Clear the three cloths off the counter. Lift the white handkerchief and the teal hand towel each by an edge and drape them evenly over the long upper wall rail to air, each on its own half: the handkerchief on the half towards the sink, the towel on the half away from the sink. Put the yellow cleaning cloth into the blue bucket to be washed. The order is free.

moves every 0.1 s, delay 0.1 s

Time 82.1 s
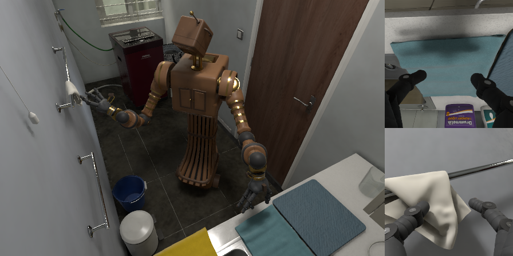C542 R350674511418445516497532595055t500463645i523601631m500536647r477601631e408763564 L578744384513591462594500533062t500541645i523399631m500461647r477397629e579734480

R529504502502501495500 L500500500
R528504502502500495500
R522504501501500497500
R511502501
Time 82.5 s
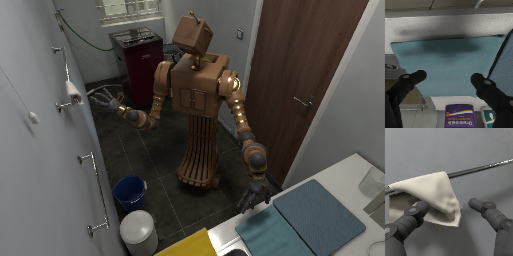C542 R363676512414450515500530596055t500463645i523601631m500536647r477601631e425769559 L578744384513591462594500533062t500541645i523399631m500461647r477397629e579734480

R502500501
R499499501500500500500
hold
R500500500
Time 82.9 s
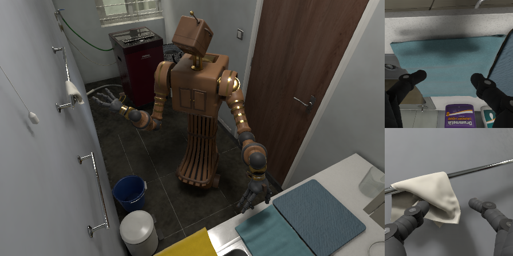C542 R364676512414451515500529596055t500463645i523601631m500536647r477601631e430769558 L578744384513591462594500533062t500541645i523399631m500461647r477397629e579734480

hold
hold
hold
hold
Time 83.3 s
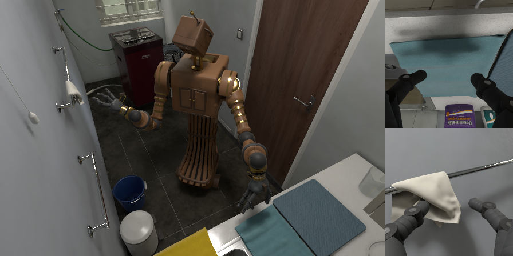C542 R364676512414451515500529596055t500463645i523601631m500536647r477601631e430769558 L578744384513591462594500533062t500541645i523399631m500461647r477397629e579734480

hold
hold
R502499499501495498500t500493500m500506500 L501503499
R504498498502489496500t500492500m500507500 L500507498
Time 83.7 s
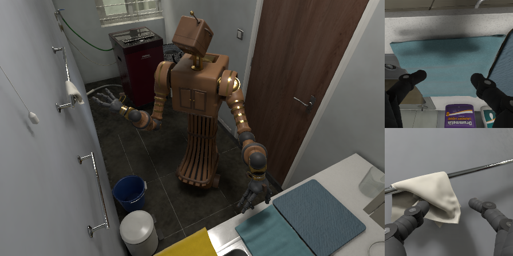C542 R364676512414451514499529596055t500463645i523601631m500536647r477601631e430769558 L578745384513591462594500533062t500541645i523399631m500461647r477397629e579734480

R510496495503483496500 L500508497
R516495491504478496500 L500508497
R519496487505476497500 L500508498
R519497483505476498500 L500508498
